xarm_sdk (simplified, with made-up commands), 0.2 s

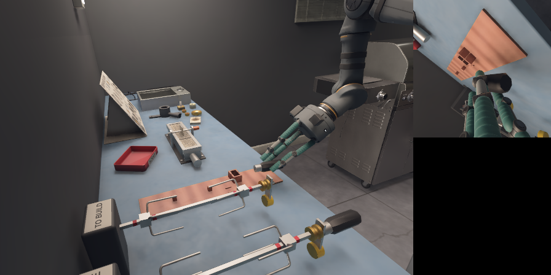R 396 -351 80, 79 -11 -61, -60 8 -80, 33. Base. Camera 771 156 448, -31 -85 -42, -93 36 -5
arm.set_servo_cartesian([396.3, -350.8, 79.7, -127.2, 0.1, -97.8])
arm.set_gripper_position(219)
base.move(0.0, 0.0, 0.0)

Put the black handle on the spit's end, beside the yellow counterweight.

arm.set_servo_cartesian([389.7, -301.3, 96.5, -127.0, 0.3, -93.3])
arm.set_gripper_position(0)
